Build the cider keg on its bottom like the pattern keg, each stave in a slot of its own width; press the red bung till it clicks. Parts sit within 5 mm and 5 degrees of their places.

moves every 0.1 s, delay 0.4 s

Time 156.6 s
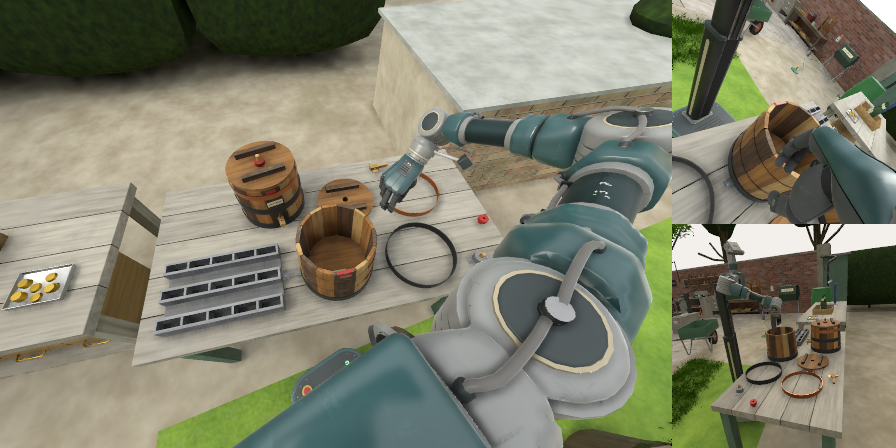C559 R541639355496600499426496433030t515524624i524569625m506569626r490541566l479539560e594556311 E469558

B488458519
B488461518
B489463517
B490465516
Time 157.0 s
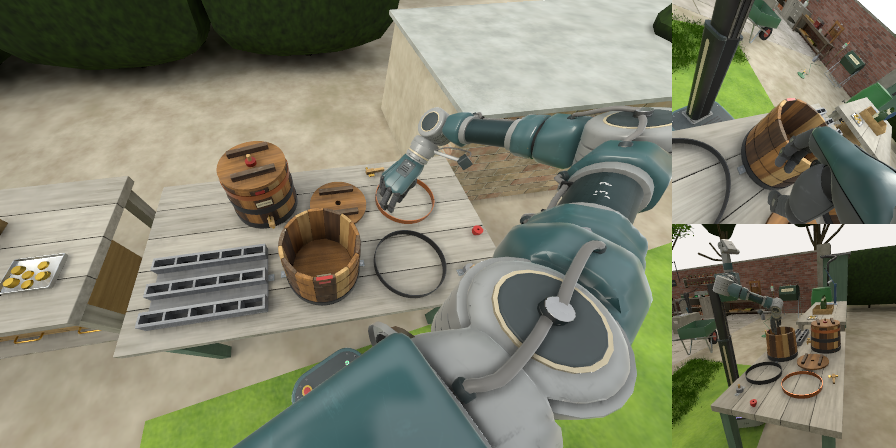C559 R541639355496600499426496433030t515524624i524569625m506569626r490541566l479539560e594556311 E469558

B490467515
B491470514
B492473513
B493476511
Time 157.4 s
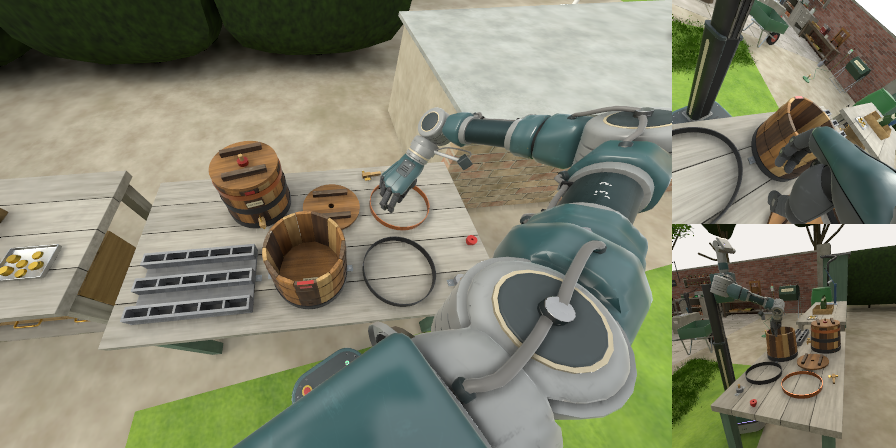C558 R541639355496600499426496433030t515524624i524569625m506569626r490541566l479539560e594556311 E469558

B493479510
B494481508
B495484507
B496487506
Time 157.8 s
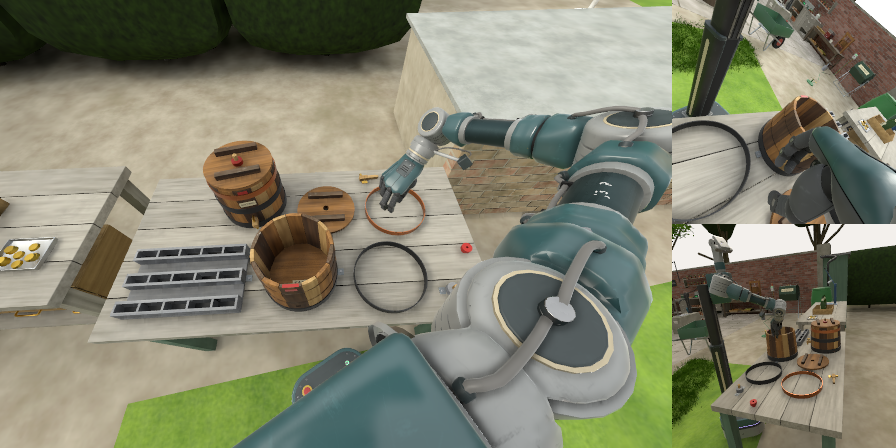C559 R541639355495600499426496433030t515524624i524569625m506569626r490541566l479539560e595556312 E469558

B497490505
B498493503
hold
hold
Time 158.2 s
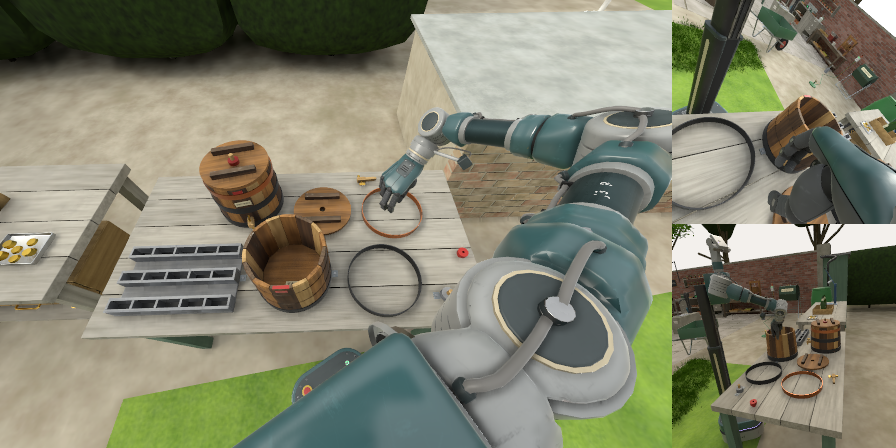C559 R541639355496600499426496433030t515524624i524569625m506569626r490541566l479539560e596556312 E469558

hold
hold
hold
hold
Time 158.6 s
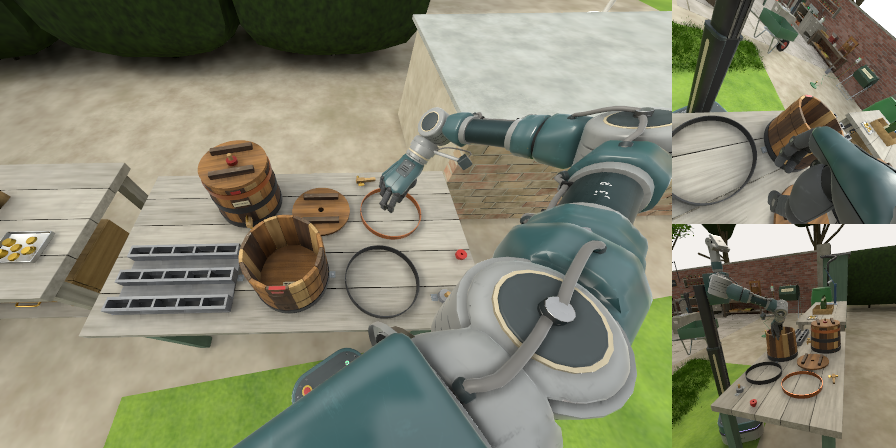C559 R541639355496600499426496433030t515524624i524569625m506569626r490541566l479539560e595556312 E469558

R500501498
R499504498e499505501
R499509498e499511501
R499515499e499517501
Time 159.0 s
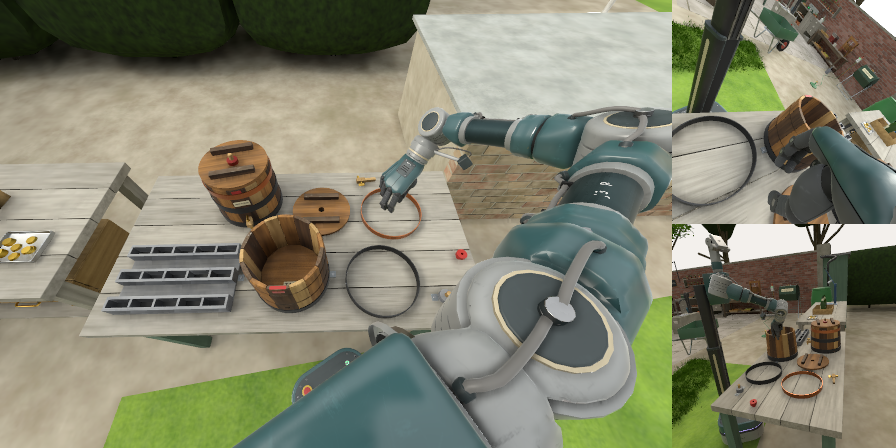C559 R541639355496600499426496433030t515524624i524569625m506569626r490541566l479539560e596556312 E469558

R500520499e499520501
R500524498e498522502
R500522498e499521501
R499520498e499521501
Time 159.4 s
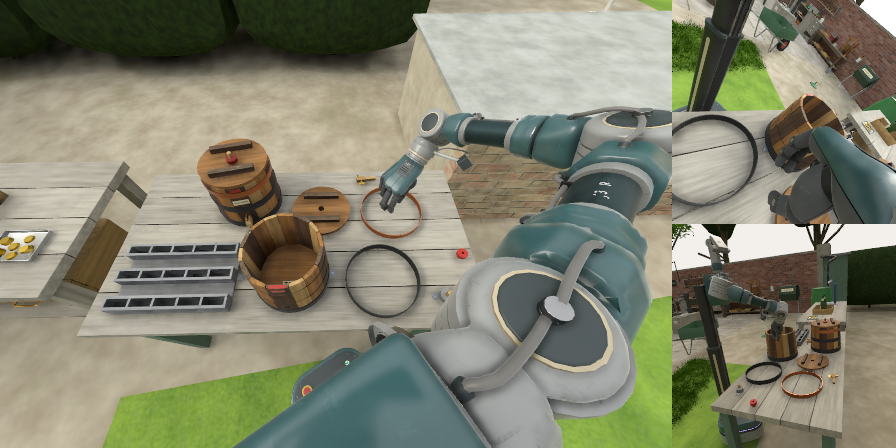C558 R541639355496600499426496433030t515524624i524569625m506569626r490541566l479539560e596556312 E469558

R499519499e499521501
R499520499e499521501
R500521499e499521501
R500520498e500521500
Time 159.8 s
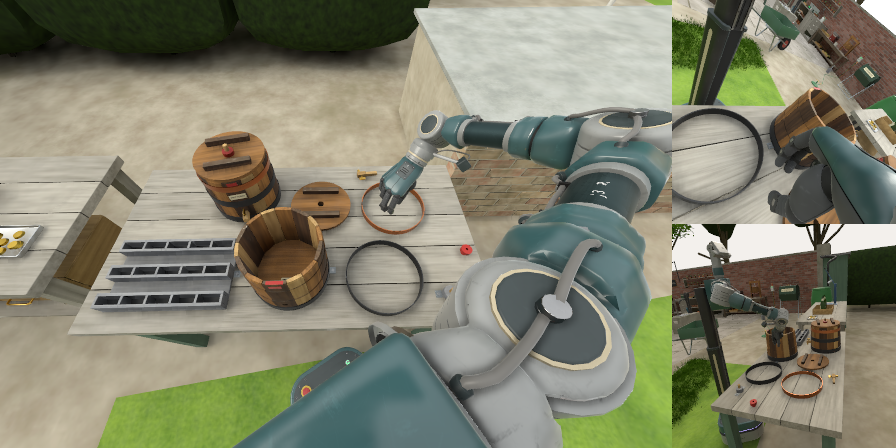C559 R541641355496600499426496433030t515524624i524569625m506569626r490541566l479539560e595555313 E469558

R500520498e500522500
R500521498e499523501
R500520498e499522501
R499518499e499520501
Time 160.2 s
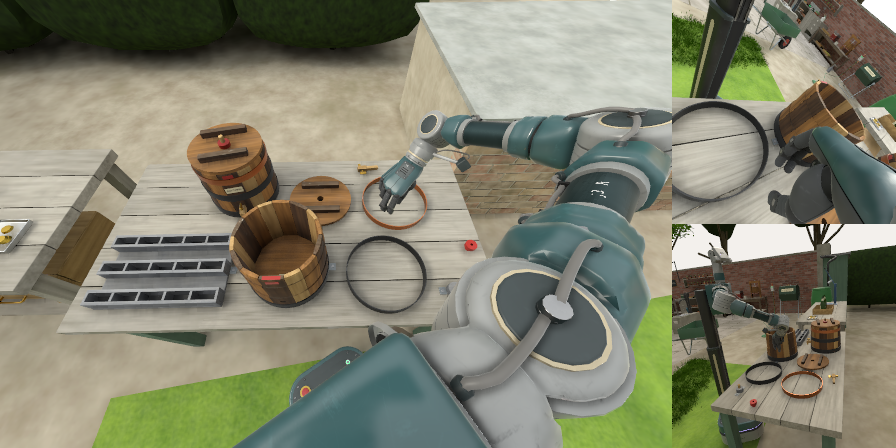C559 R541641355496600499426496433030t515524624i524569625m506569626r490541566l479539560e595556313 E469558

R499519499e499520501
R500519498e499520501
R500517498e500519500
R500517499e499519501
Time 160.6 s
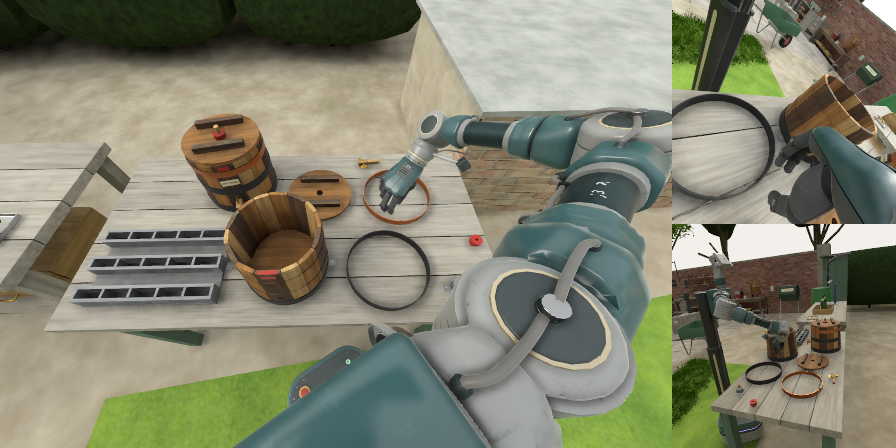C559 R541641355496600499426496433030t515524624i524569625m506569626r490541566l479539560e595555313 E469558

R499518499e499519501
R499519498e499519501
R499518498e500519501
R500519498e500521500
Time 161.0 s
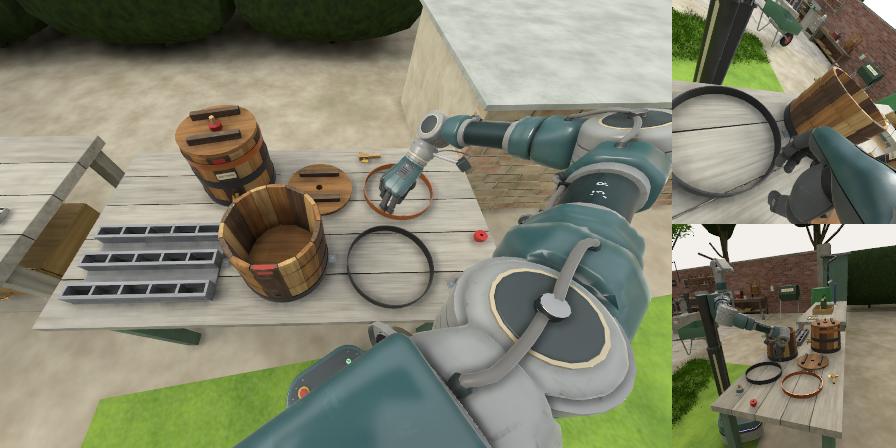C559 R541641355496600499426496433030t515524624i524569625m506569626r490541566l479539560e596555313 E469558

R500517499e501522499
R500513499e501520499
R500507499e500512500
hold
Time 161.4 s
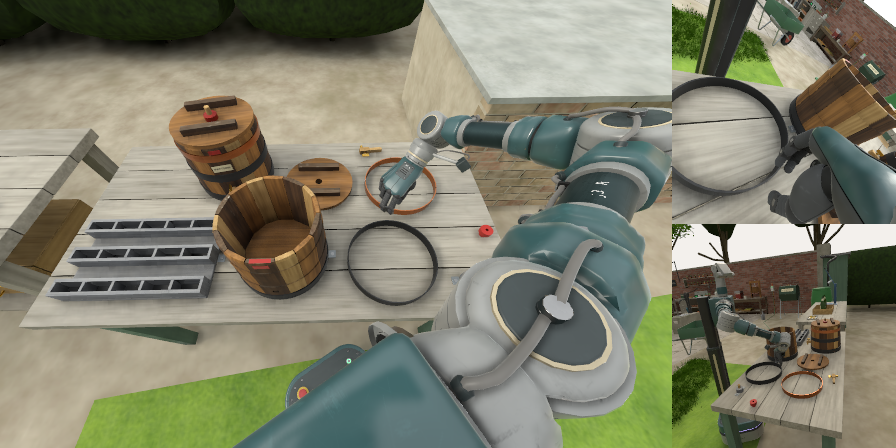C559 R541641355496600499426496433030t515524624i524569625m506569626r490541566l479539560e595555313 E469558

hold
hold
hold
R487501492501511499500
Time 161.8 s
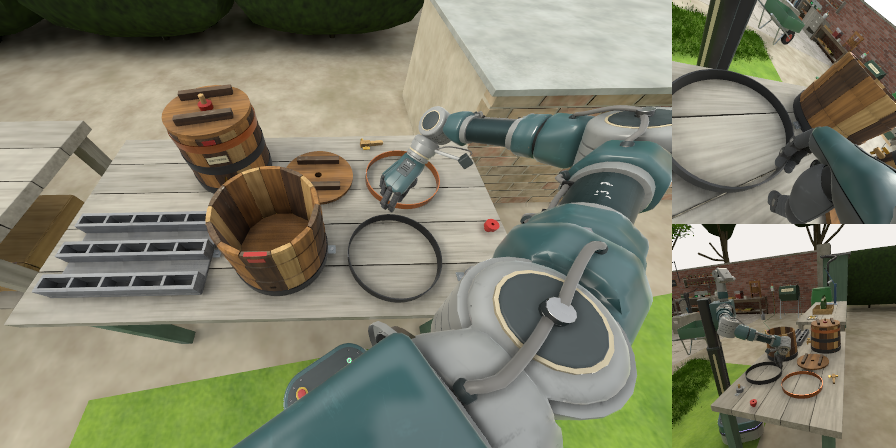C559 R541639355496600499426496433030t515524624i524569625m506569626r490541566l479539560e596555312 E469558

R474501485502524497500
R465500479502535496500
R462500478502540495500
R466500480501538496500
R471500483500533497500
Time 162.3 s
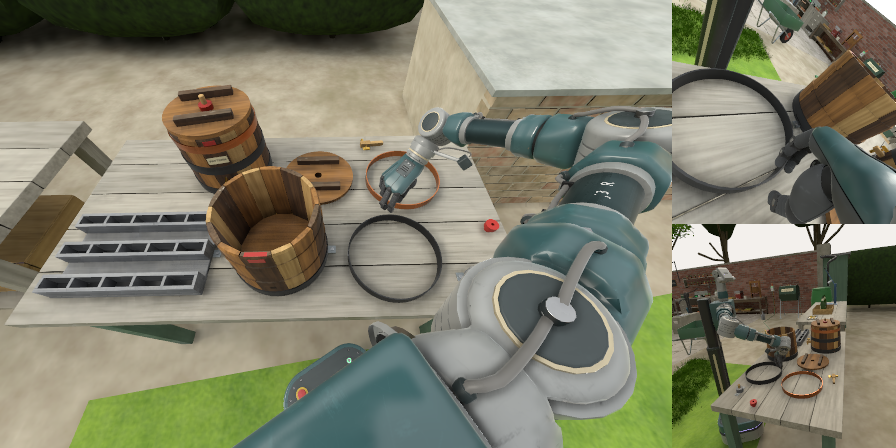C559 R539639354496600500422497437030t515524624i524569625m506569626r490541566l479539560e597555311 E469558

R475500485500530498500
R478500485500528498500
R480500485499527498500
R481501486499526498500
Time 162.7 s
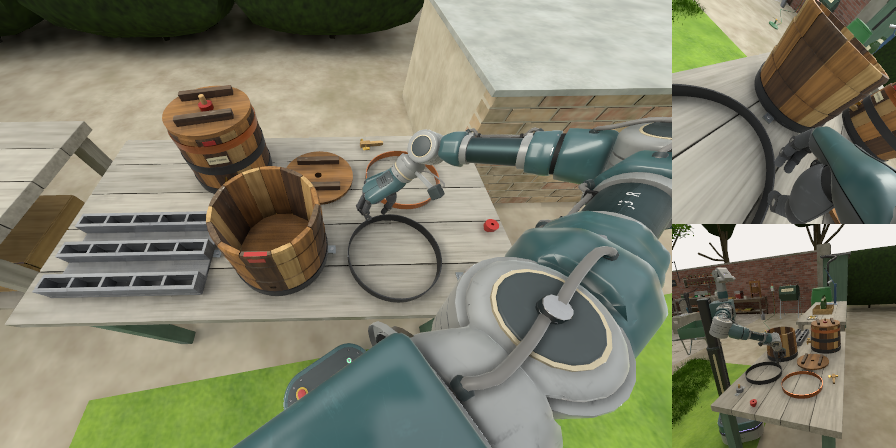C558 R526640346504600501401504484030t515524624i524569625m506569626r490541566l479539560e602554305 E469558

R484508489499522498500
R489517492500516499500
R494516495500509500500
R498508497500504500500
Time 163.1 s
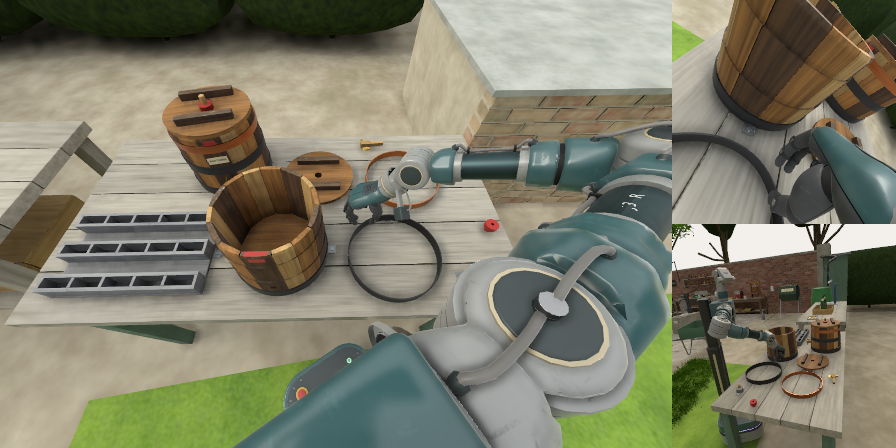C558 R517640341508600498403508524030t515524624i524569625m506569626r490541566l479539560e603554304 E469558

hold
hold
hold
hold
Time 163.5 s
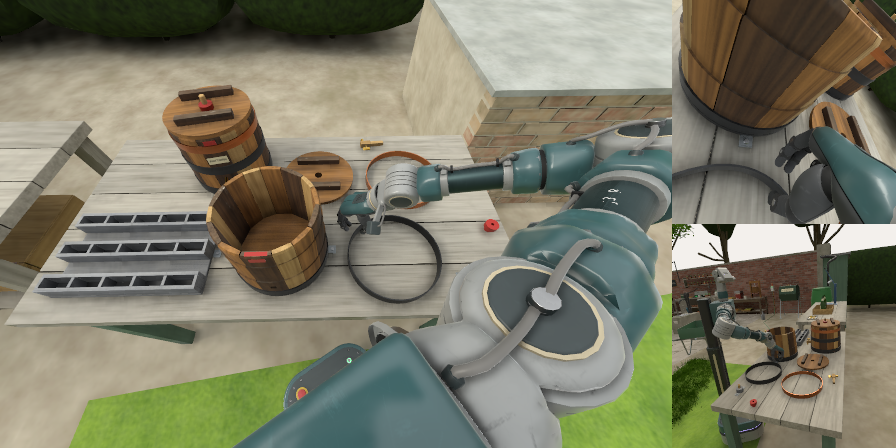C558 R512645337509599495412510545030t515524624i524569625m506569626r490541566l479539560e600556309 E469558

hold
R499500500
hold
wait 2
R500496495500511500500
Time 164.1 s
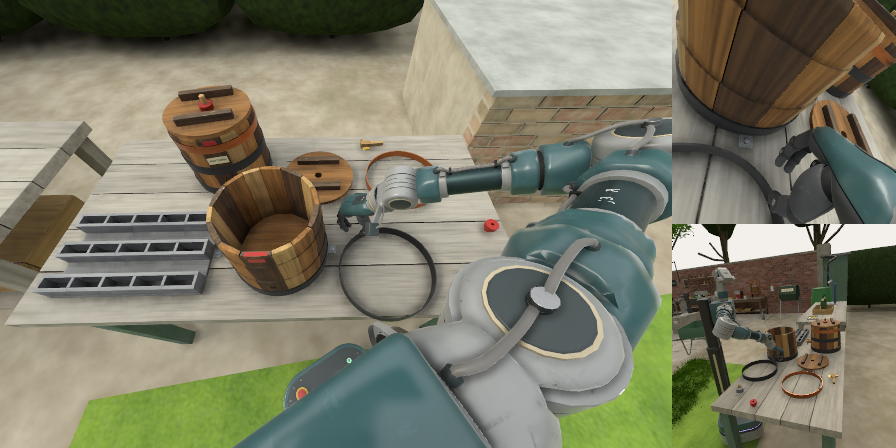C558 R512646337509599495412510547030t515524624i524569625m506569626r490541566l479539560e599556309 E469558

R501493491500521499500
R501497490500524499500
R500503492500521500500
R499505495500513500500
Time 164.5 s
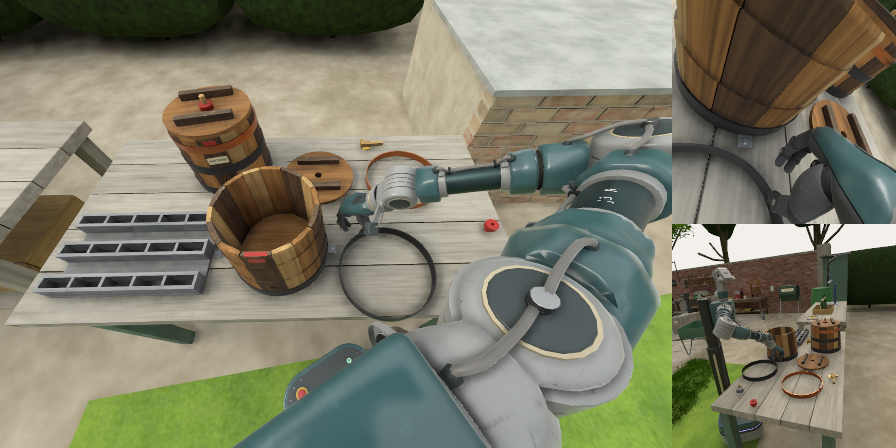C558 R512646337509599495412510547030t515524624i524569625m506569626r490541566l479539560e599557309 E469558

hold
R500500499500501500500
hold
Rt500502500i499498500m500497500
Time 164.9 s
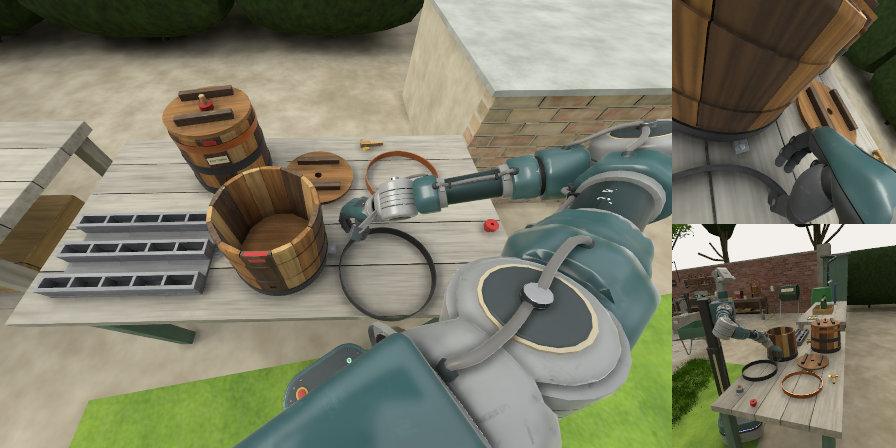C558 R512645334508599492430511571030t515524624i524569625m506569626r490541566l479539560e599557309 E469558

R500505498t500504500i499496500m500495500
R500511497i500496500m500495500
R500517497t500504500i500496500m500494499
R500518498t500503500i500496500m500494499
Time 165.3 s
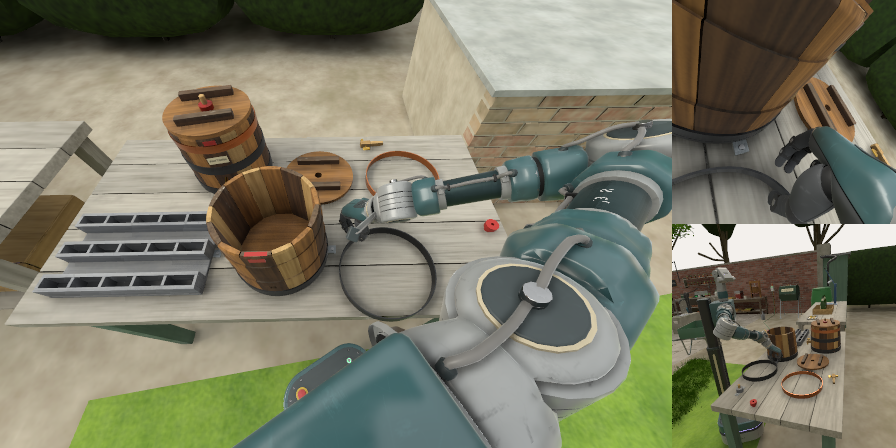C558 R512645334507599491434511574030t515524624i524569625m506569626r490541566l479539560e599557309 E469558

R500515499t500503500i500496500m500495500e495502506
R499511499t500503500i500495500m500496500
R499505499t500503500i500495500m500496500
R500502498t500504500i500495500m500495500
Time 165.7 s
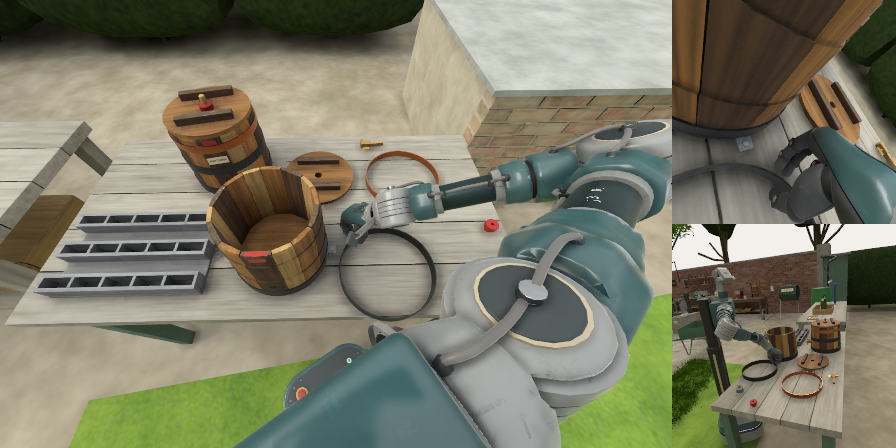C558 R513651334507599491434511574019t515529624i524564625m506562625r490541566l479539560e598559311 E469558

Rt500504500i500495500m500501500
Rt500504500i500495500m500501500
Rt500504500
Rt500504500i500500499
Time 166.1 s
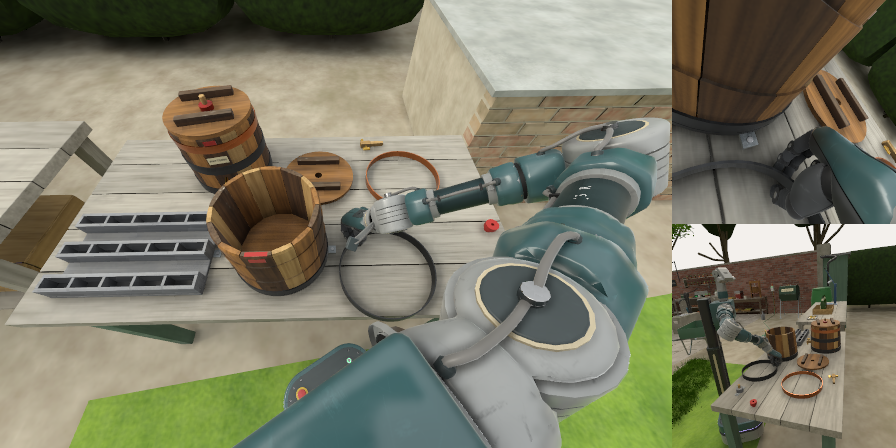C558 R513655334507599491434511574011t515532624i524558625m506558625r490541566l479539560e596560313 E469558

Rt500504500
Rt500504501
Rt500504500
Rt501510497i499495499m500494498
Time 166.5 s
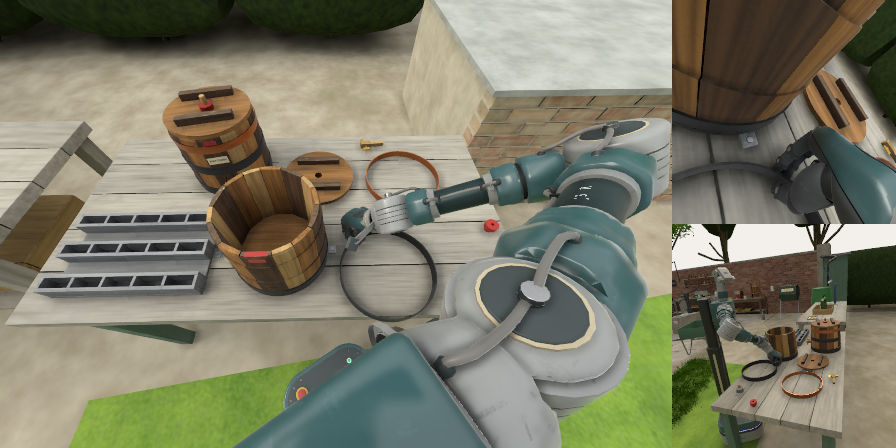C558 R513655334507599491434511574004t515537624i524555626m506558625r490541566l479539560e596560313 E469558

Rt504533482i496483493m499482491r500500498l501501498
R499498499t509548463i493473485m498474483r500500497
R499491500496500497500t510551456i493470482m497473481l501500497
R498482501492500493500t510551456i492470482m495472481r500500497l500500497
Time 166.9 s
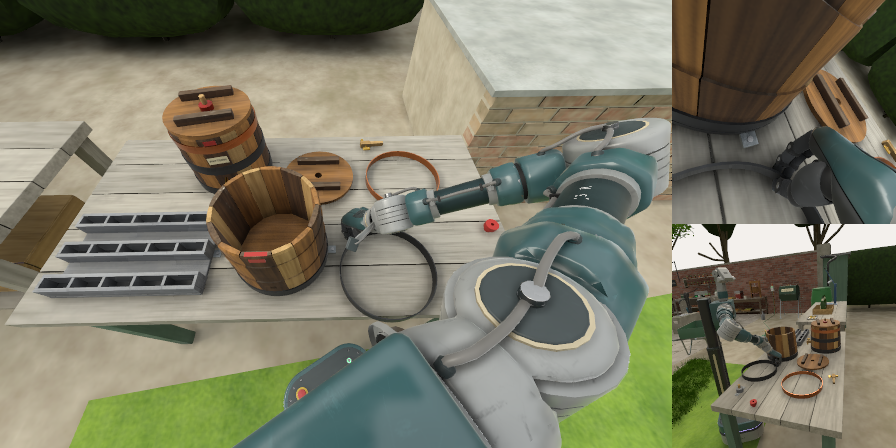C558 R513655333507599491434511574001t515541625i524556625m506558625r490541566l479539560e596560313 E469558

R497474502488500488500r500500497
R497467502486500486500r500500497l500500498
R499458504488497489500t511553455i493472483r500500497l501501498
R502449505492494493500
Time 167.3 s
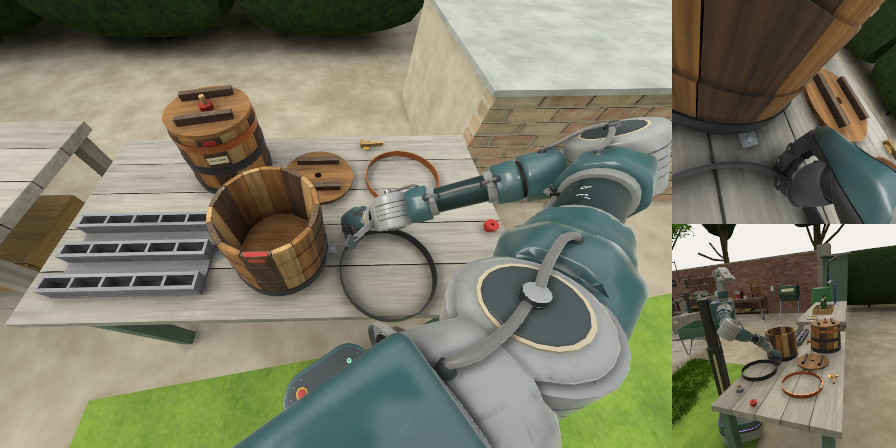C558 R513653334510599488434516574000t515544624i524554625m506555624r490541563l479539557e596560313 E469558

R503445507496491496500r500501497l500501498
R501445508498489498500
R496444506499486498500l500500498
R492445502499485498500r499501498l500501498
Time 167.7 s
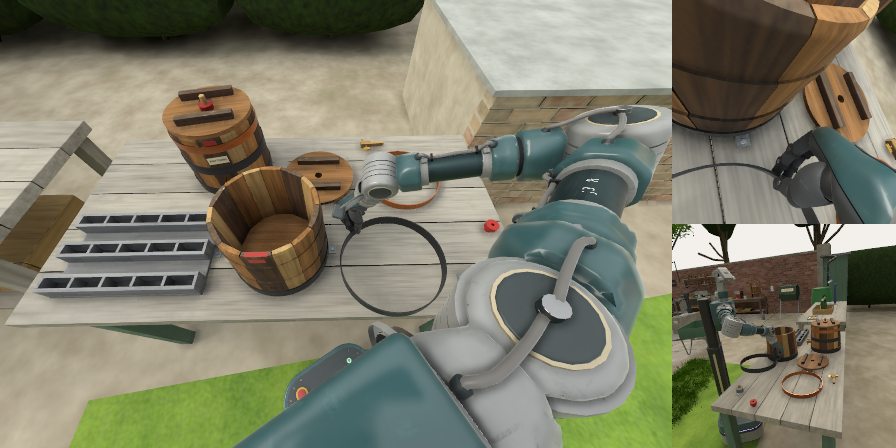C559 R513639335525593474436536568000t515542624i523553625m507555624r490540560l479540554e593557315 E469558

R487446496498483498500
R481448493498482498500e485486514
R473453490499481498500e477482521
R465459488499481498500
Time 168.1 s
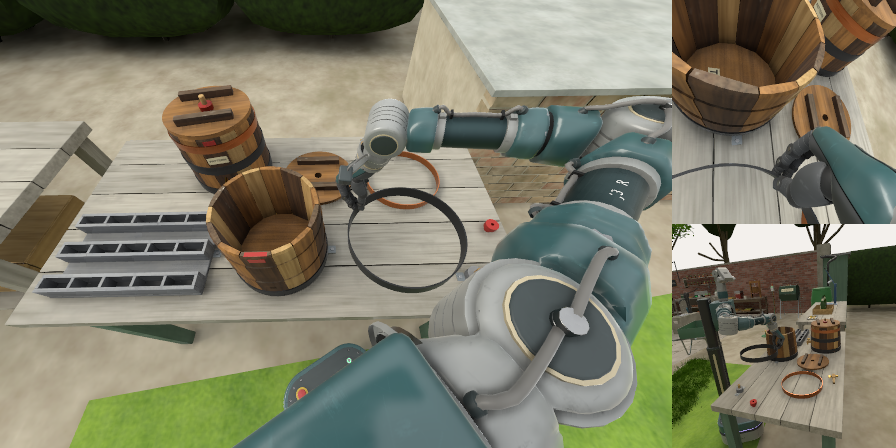C559 R513616338530593478426537556000t515542624i523553625m507555624r490541557l479541552e596553313 E469558

R457470487499483498500
R451479488499485498500
R447487488499487497500
R446492489499489498500
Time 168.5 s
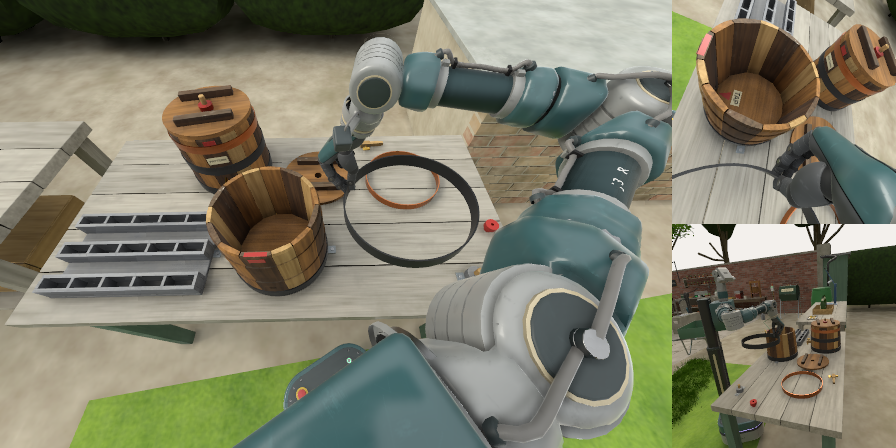C559 R504596335534593487414537534000t515542624i523553625m507555624r490542556l478542551e591547318 E469558

R446495489500490498500e446489522
R447497489500490498500e445491518
R447498489500490498500e444492514
R447499490500490498500e443494510
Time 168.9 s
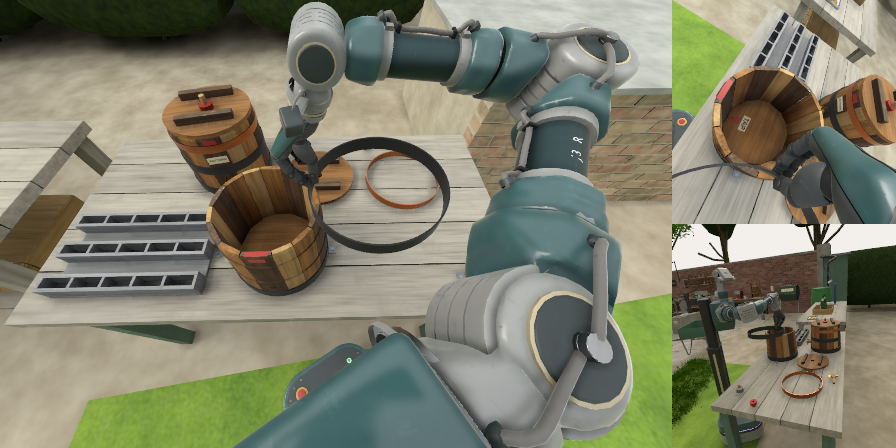C559 R484588331537593494409538515000t515542624i523553625m506555624r490542556l478542551e573541330 E469558

R447500490500490498500e442495506
R447500490500490498500e443499503
R449500490500491498500e445499499
R453500491501492498500e450499496
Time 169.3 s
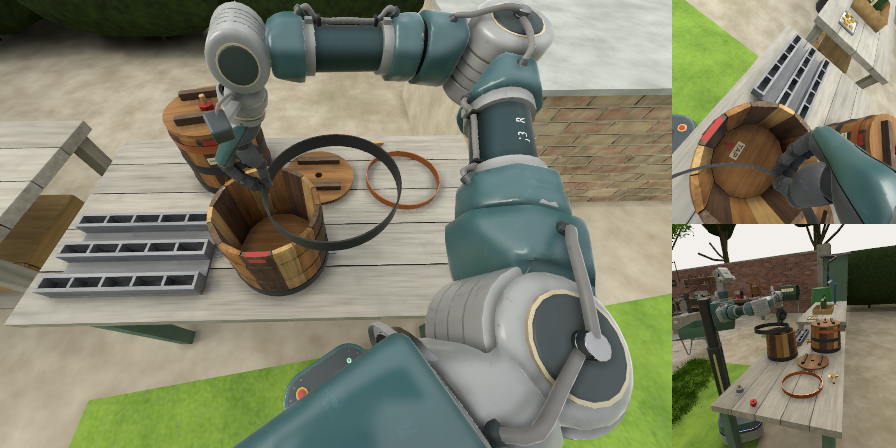C559 R465588328538593499407538503000t515542624i523553625m507555624r490542556l478542551e551538338 E469558

R461500492501493499500e459501495
R469502493500494499500e467503495
R480506495500496498500e477505496
R489509497e485504497
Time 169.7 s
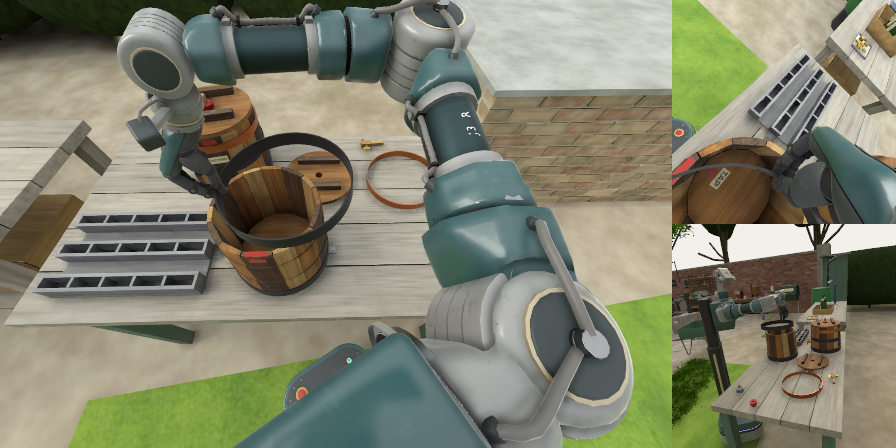C559 R441588324538593505408538488000t515542624i523553625m507555624r490542556l478542551e528537339 E469558

R496507498501499498500
hold
hold
R500498499501500497500
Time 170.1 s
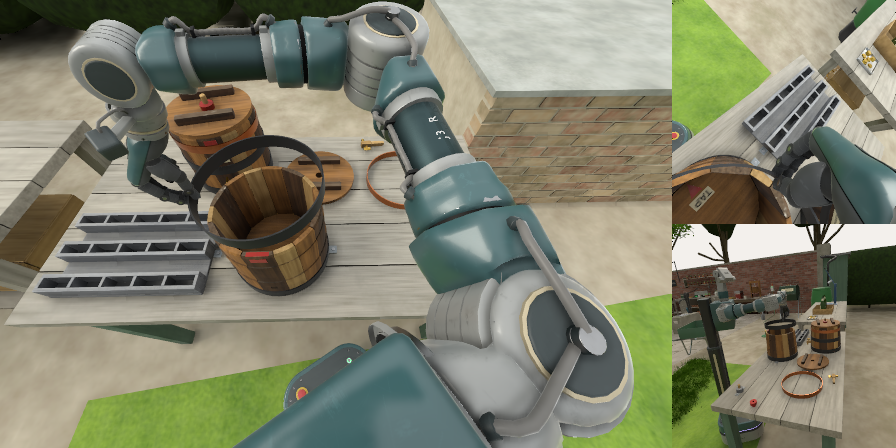C559 R430591322537593507409537481000t515542624i523553625m507555624r490542556l478542551e515539337 E469558

hold
R500498498501500496500
R500498498
hold
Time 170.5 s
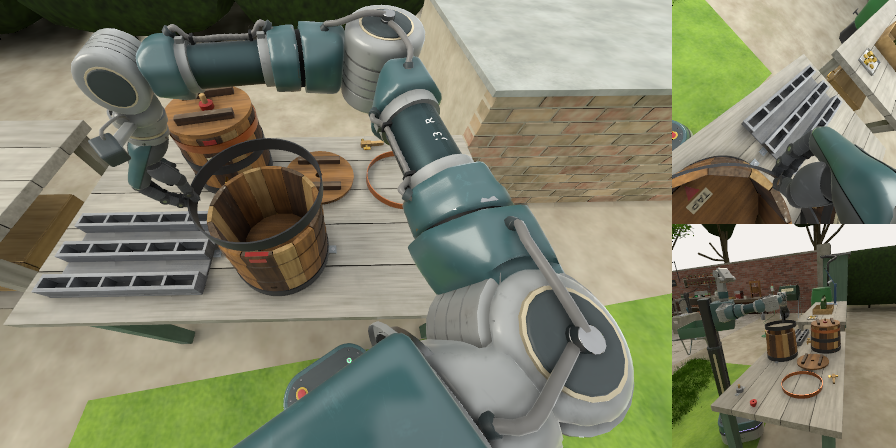C559 R429592322536593508409537481000t515542624i523553625m507555624r490542556l478542551e514539337 E469558

hold
R501502496500500499500
R502505494499500501500
R502507494498500501500
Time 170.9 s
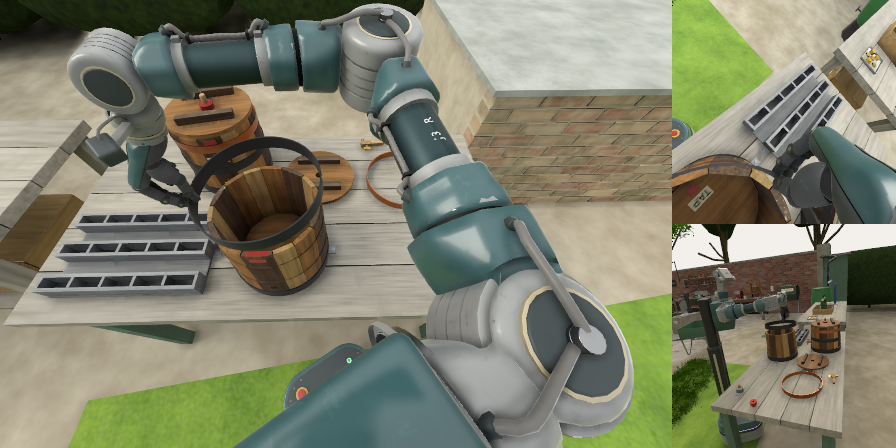C559 R429592322538592508410539481000t515542624i523553625m506555624r490542556l478542551e513539337 E469558

R501505494498500501500
R500503495
R500500497
hold
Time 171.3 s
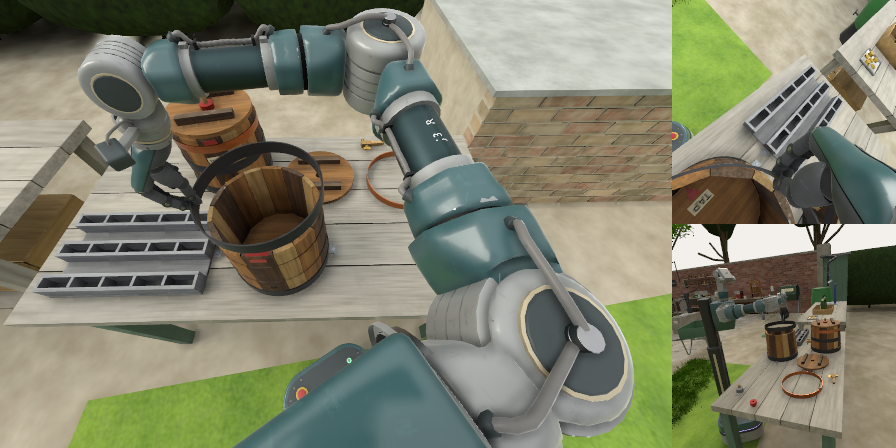C559 R430594321536593507409537481000t515542624i523553625m507555624r490542556l478542551e515540337 E469558

hold
R500500498501500499500
R500502498501500500500
R500504498
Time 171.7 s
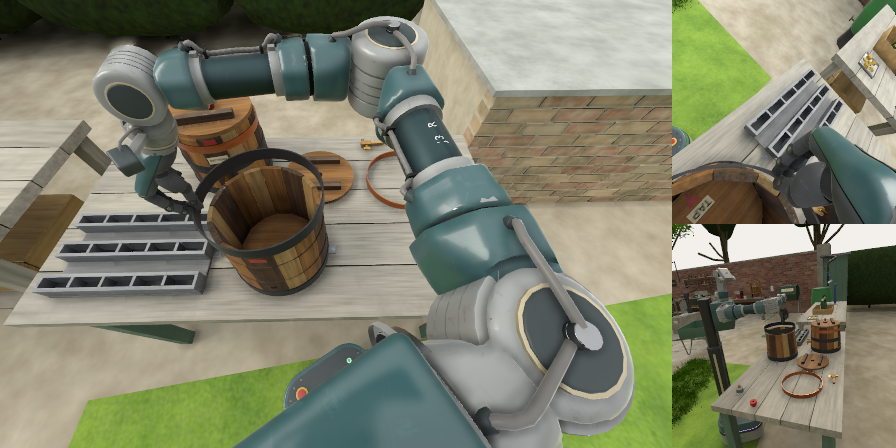C559 R430596320533594505408533480000t515542624i523553625m507555624r490542556l478542551e516542338 E469558

R500505499
R500507498
R500508498
R500505498
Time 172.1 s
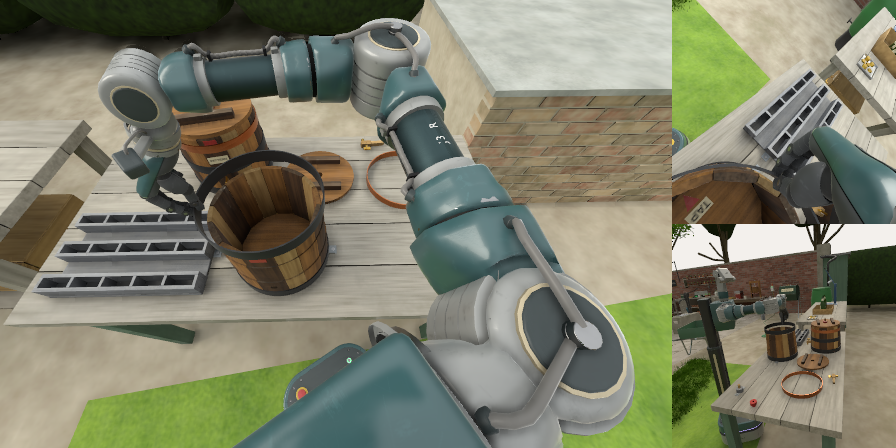C559 R430596320532595505407532480000t515542624i523553625m507555624r490542556l478542551e517543338 E469558

hold
hold
Rt510552456r500501500
R499499499500500500500t507544470i495478488m498479487
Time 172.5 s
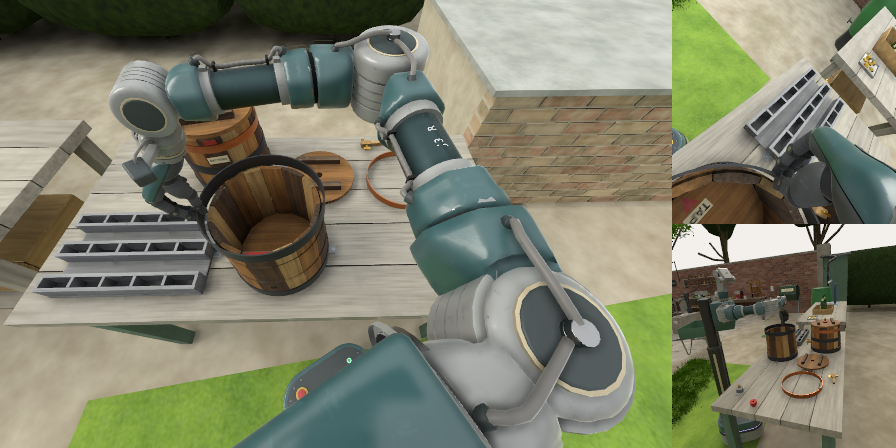C559 R430600320531595505407532480000t515542624i523553625m507555624r490542556l478542551e518545338 E469558

Rt502517493i498492497m499492496
R500498499t500499500i500501500m500501500r500499500
R500497498t500499500i500501500
R500496498t500500499i500501499m500502500
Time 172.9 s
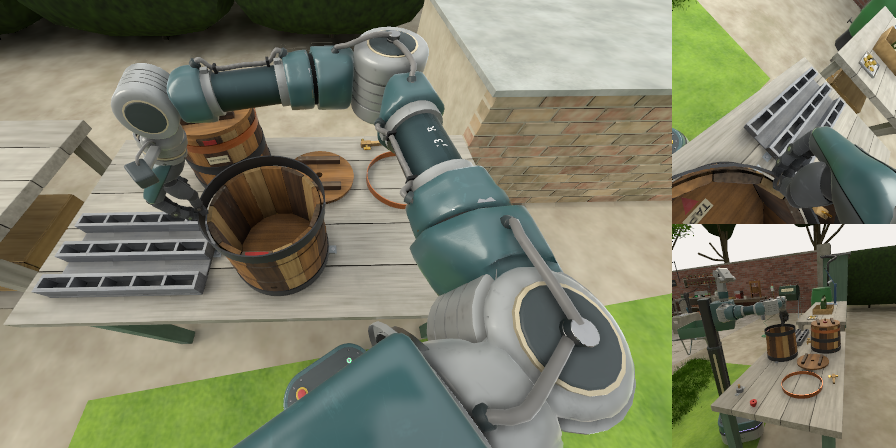C559 R430600320531595505407531480000t515542624i523553625m506555624r490542556l478542551e518545339 E469558

R499497498t500499499i500501499m500503500
R500495499t500491500i500508500m500508500r500499502l500499501
R504484501t500486501i500513501m500513501r500499506l501498505
R511472505500498500500t500486501i500513501m500512501r500499505l500499504e513487501
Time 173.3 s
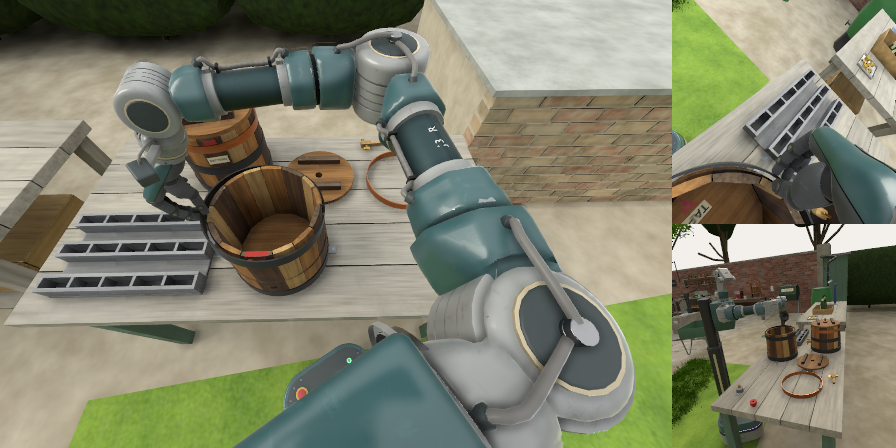C559 R430600320530595505407531480000t515540624i523555625m506556624r490542556l478542551e518545339 E469558

R529475513500494502500i500508500m500506500l500499503e531489503
R547484523500491502500t500496500i500503500m500501500r500500502l500500502
R559493529499490502500r500500502
R559495530499489502500r500500502l500500502
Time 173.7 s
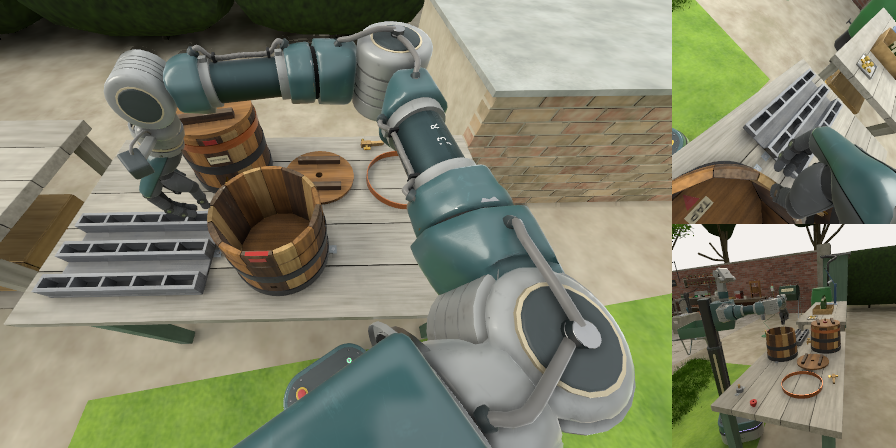C559 R431595321531595505407532480020t515530624i523564625m506566625r490540560l479540554e518544339 E469558

R558497529499489502500r500500502
R557498528499489502500r500500502l500500502e555507490
R558500528499489502500r500500502
R559502528499489502500r500500502
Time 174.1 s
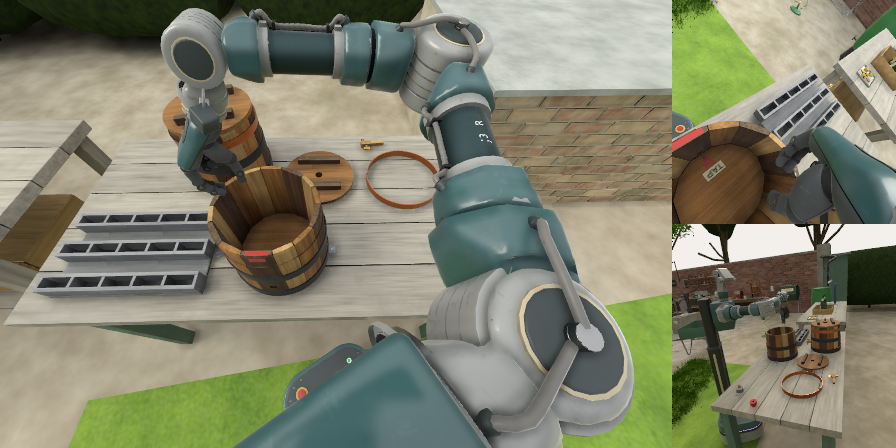C559 R450589331526596508409528468030t515524624i523569625m506570625r490540563l478540556e536542340 E469558

R559507527498489502500l501500501
R557513526498490502500e538510483
R554521525499490502500l501499501e533508483
R552530522499490502500e529508483
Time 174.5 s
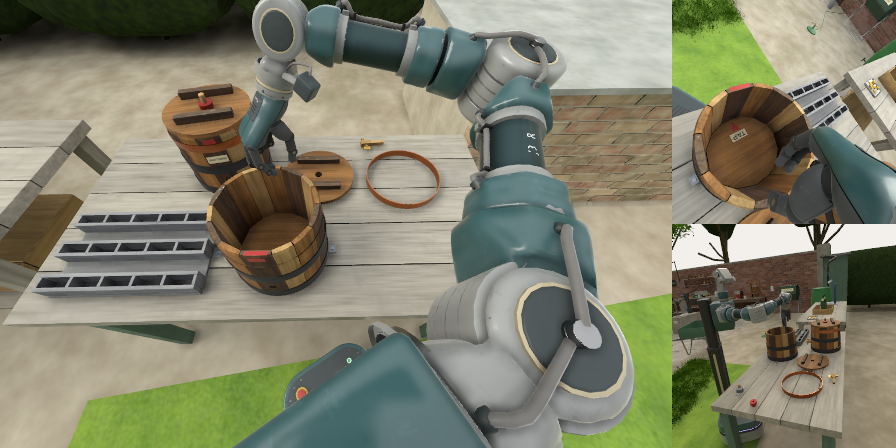C559 R471588342522597511414524455030t515524624i523569625m506570625r490540565l478540558e559545336 E469558

R549539519498491502500
R545544517498491502500
R542546515499492502500
R541547514499492501500
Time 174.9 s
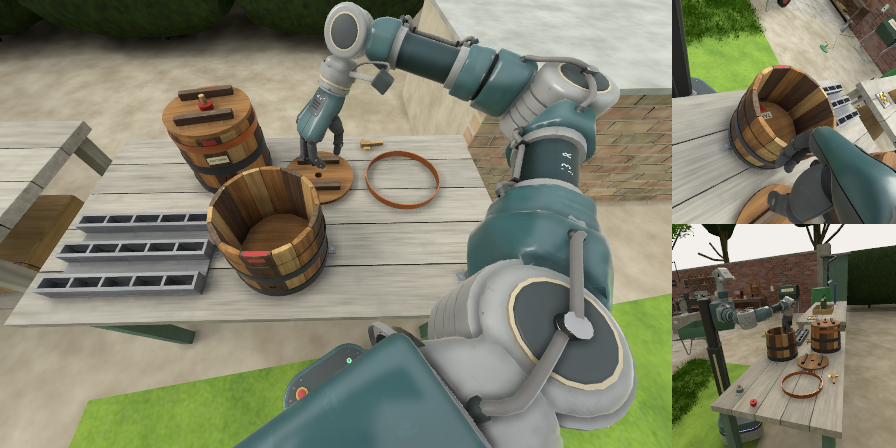C559 R497596355515598511422519441030t515524624i523569625m506570625r490540566l479539560e576550329 E469558

R541548514498492501500
R540549513498492502500
R538549513499493502500
R535546511499494502500
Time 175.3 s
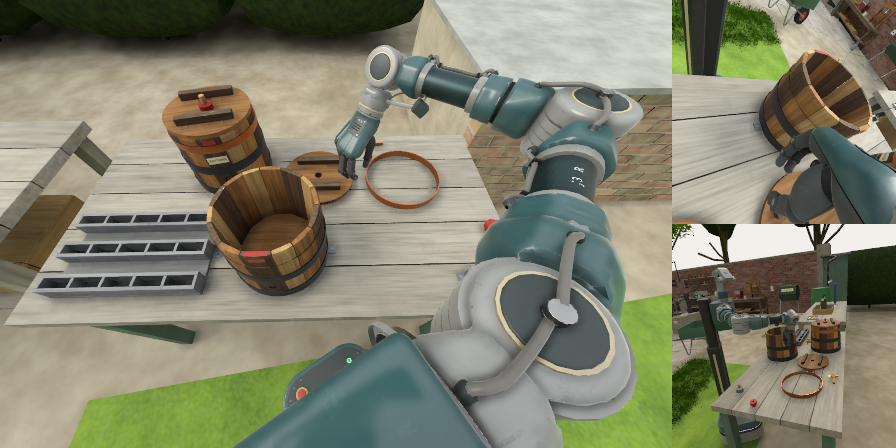C559 R516615363511599510429515431030t515524624i523569625m506570625r490540566l479539560e584555323 E469558

R523540507499496501500e491511505
R511532503500497500500
R503517500
hold
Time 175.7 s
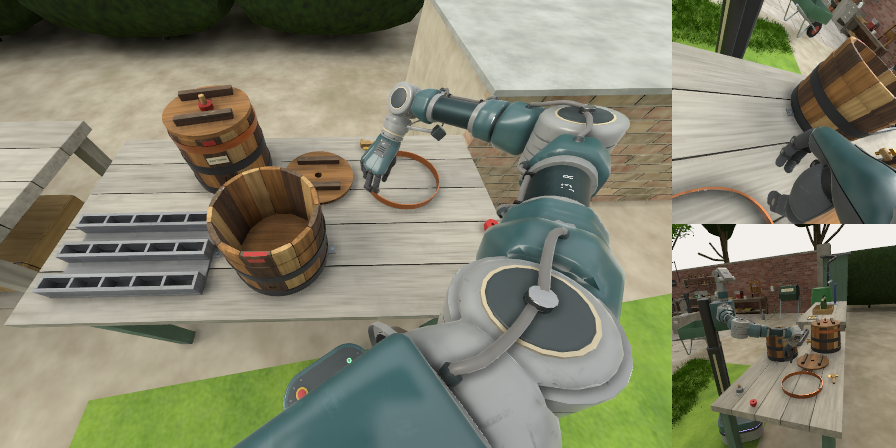C559 R530633368507599508435511425030t515524624i523569625m506570625r490540566l479539560e585561322 E469558

hold
R500499499
hold
R499500499t500503500i500498500m500497500
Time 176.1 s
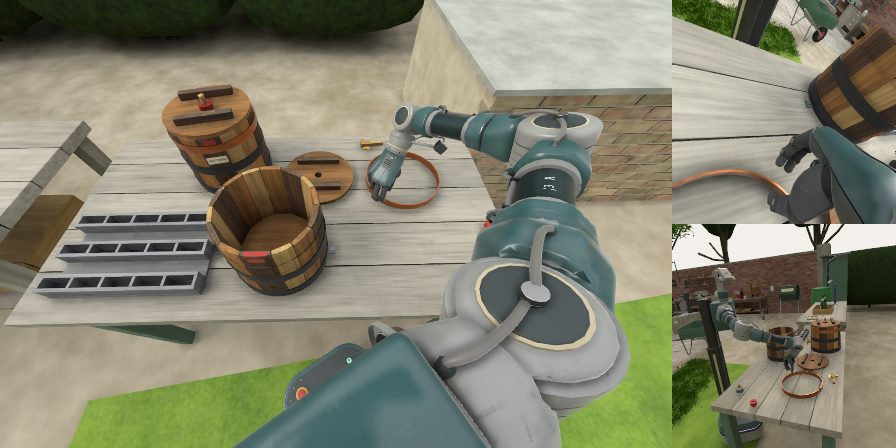C559 R537647370506600507439509422030t515524624i523569625m506569625r490540566l479539560e582564323 E469558

R499503500t500506500i500496500m500495500
R499509501m500495500
R500514501t500505500i500496500m500495500
R499517501500500499500t500504500i500496500m500495500
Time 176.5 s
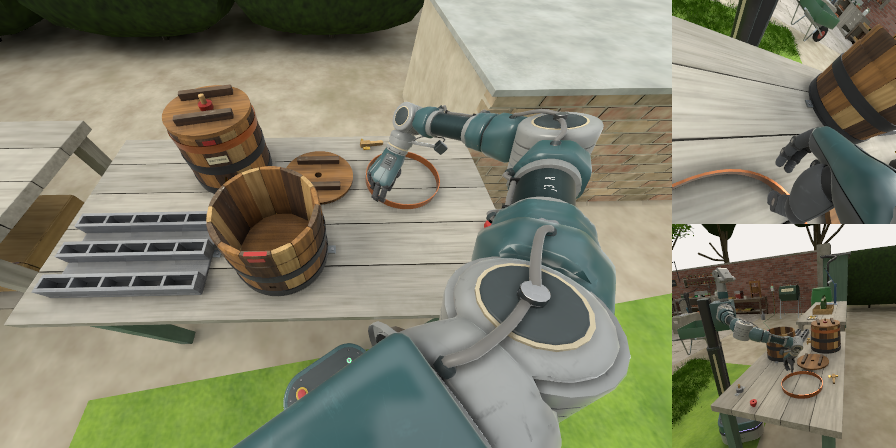C559 R537647371506600508439510422030t515524624i523569625m506569625r490540566l479539560e582564324 E469558

R500514500t500504500i500496500m500495500
R500510499t500505500i500496500m500495500
R500505498501500500500t500505500i500496500m500495500
Rt500505500i500496500m500495500
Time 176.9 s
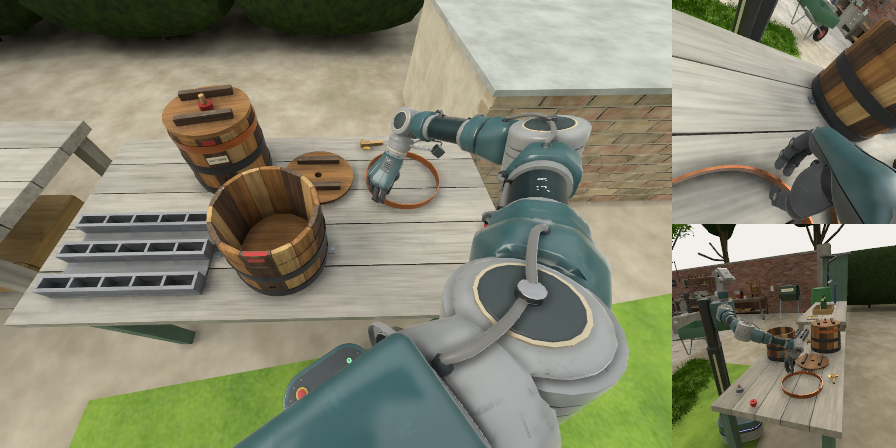C559 R537651371506600507439510422019t515530625i523565625m506563625r490540566l479539560e581566324 E469558

Rt500505500i500495500m500495500
Rt500505500i500495500m500500499
Rt500505500i500495500
Ri500495500m500501499
